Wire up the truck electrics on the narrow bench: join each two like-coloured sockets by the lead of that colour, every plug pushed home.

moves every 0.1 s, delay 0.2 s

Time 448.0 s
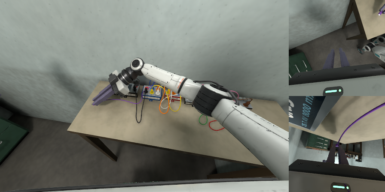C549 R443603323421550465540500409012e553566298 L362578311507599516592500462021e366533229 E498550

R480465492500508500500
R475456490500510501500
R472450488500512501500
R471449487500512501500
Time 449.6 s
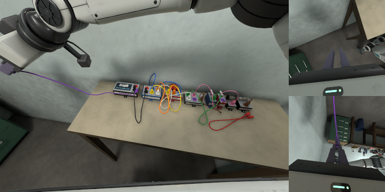C549 R409544308412548506493500400012e541500291 L362577311507598516592500462021e366533229 E498550

R499498499500501500500
hold
hold
hold
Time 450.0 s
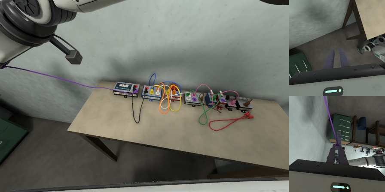C549 R407540307412547510489501401012e538495286 L362578311507599516592500462021e366533229 E498550

hold
hold
hold
hold
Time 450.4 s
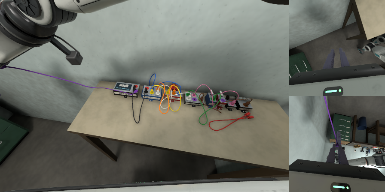C549 R407540307412547510489500401012e538495287 L362578311507599516592500462021e366533229 E498550

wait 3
R508495502500500499500
R517488505499500498500
R529480509499499496500
R538474512500499495500
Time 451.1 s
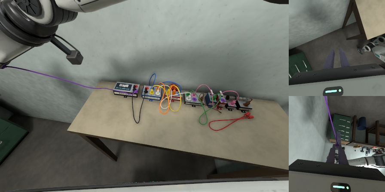C549 R408540307412547510489501401012e540494287 L362578311507598516592500462021e366533229 E498550

R544470514500500495500
R546469514499500495500
R547468515499500495500e534493497
R548468516499500494500e530492494
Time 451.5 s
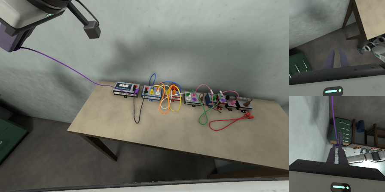C549 R424529312415553509489501401012e553491288 L362578311507598516592500462021e366533229 E498550

R548467515499500494500e526493494
R548468515499500494500e523495494
R548468515499500494500e519495493
R548467514499500495500e515494492
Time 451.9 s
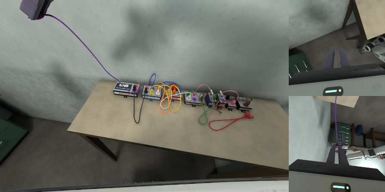C549 R445515319420559509489500401012e568488286 L362578311507598516592500462021e366533229 E498550

R548467511499500495500e512493491
R548466506499500494500e510492490
R548467497500500494500e511489487
R546469487500500494500e513488484
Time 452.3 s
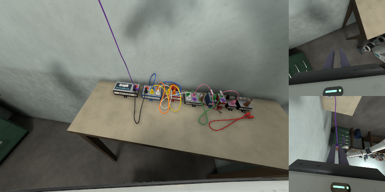C549 R466500325425565508490500401012e575485283 L362577311507598516592500462021e366533229 E498550

R537477473499500494500e517488481
R526485463499500495500e519489480
R515494464499500496500e517492482
R507499472499500497500
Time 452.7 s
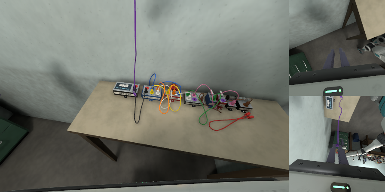C549 R485487320430571508490500401012e582481276 L362577311507599516592500462021e366533229 E498550

R502501485
hold
hold
hold
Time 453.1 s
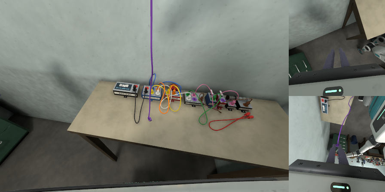C549 R490486308433574507489500401012e588478270 L362577311507598516592500462021e366533229 E498550

hold
hold
R500500500
hold
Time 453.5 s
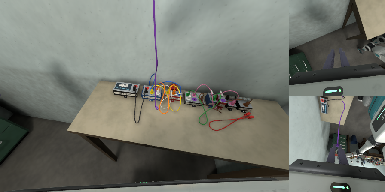C549 R490486308433574507490500401012e588478270 L362577311507599516592500462021e366533229 E498550

hold
hold
hold
hold
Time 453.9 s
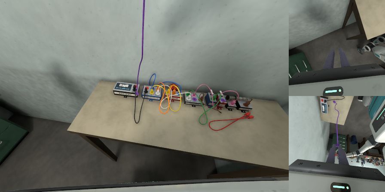C549 R490486307433574507490500401012e588478270 L362577311507598516592500462021e366533229 E498550

hold
hold
hold
hold
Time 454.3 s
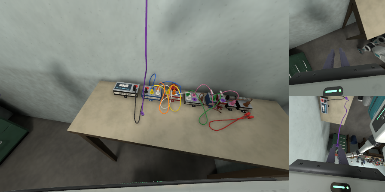C549 R490486307433574507490500401012e588478270 L362577311507599516592500462021e366533229 E498550

hold
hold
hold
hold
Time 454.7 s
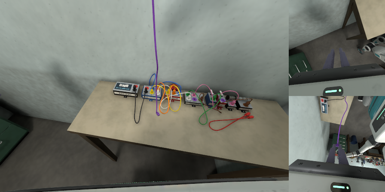C549 R490486307433574507490500401012e588478270 L362577311507599516592500462021e366533229 E498550

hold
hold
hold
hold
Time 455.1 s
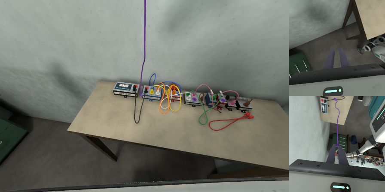C549 R490486307433574507490500401012e588478270 L362577311507599516592500462021e366533229 E498550

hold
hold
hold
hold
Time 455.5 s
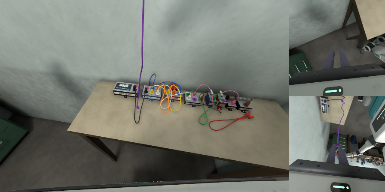C549 R490486307433574507490500401012e588478270 L362577311507599516592500462021e366533229 E498550

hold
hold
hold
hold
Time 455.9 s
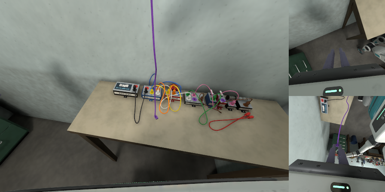C549 R490486307433574507490500401012e588478270 L362577311507599516592500462021e366533229 E498550

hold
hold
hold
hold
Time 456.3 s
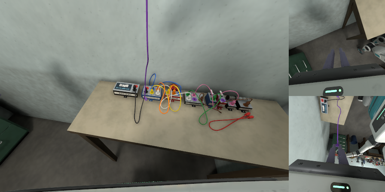C549 R490486307433574507490500401012e588478270 L362577311507599516592500462021e366533229 E498550

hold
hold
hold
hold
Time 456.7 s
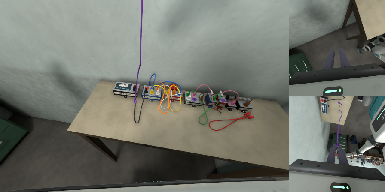C549 R490486307433574507490500401012e588478270 L362577311507599516592500462021e366533229 E498550

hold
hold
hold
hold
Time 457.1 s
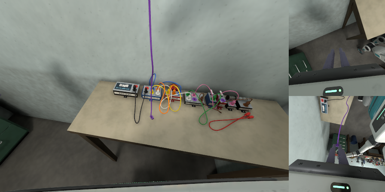C549 R490486307433574507490500401012e588478270 L362577311507599516592500462021e366533229 E498550

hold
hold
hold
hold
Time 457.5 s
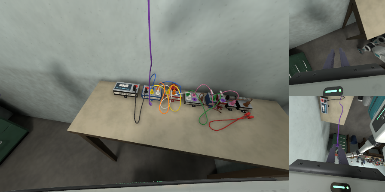C549 R490486307433574507490500401012e588478270 L362577311507599516592500462021e366533229 E498550

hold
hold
R510502495
R523505490
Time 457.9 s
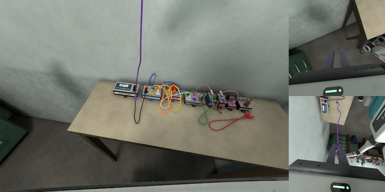C549 R490486307433574507490500401012e588478270 L362577311507599516592500462021e366533229 E498550

R539508485
R546511481
R531508487
hold
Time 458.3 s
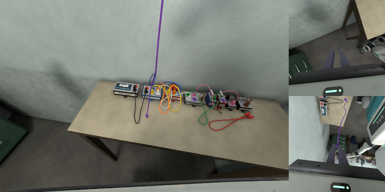C549 R499488304433574507489500401012e598481268 L362578311507598516592500462021e366533229 E498550

R498500500
hold
R502500499e501498496
R520507493e517507489
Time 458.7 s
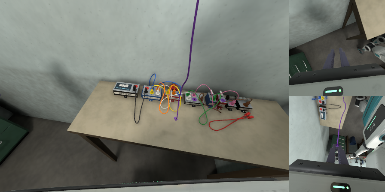C549 R507490300433574507490500401012e605484265 L362578311507599516592500462021e366533229 E498550

R541517486
R552527483
R551535485500499499500
R540536490500492496500
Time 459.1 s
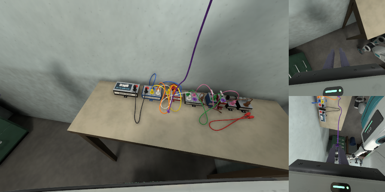C549 R516493297433574507489500401012e613488261 L362578311507598516593500462021e366533229 E498550

R529532494499483492500
R522528496499478490500e497503510
R520525497501475489500
R520524497503473489500
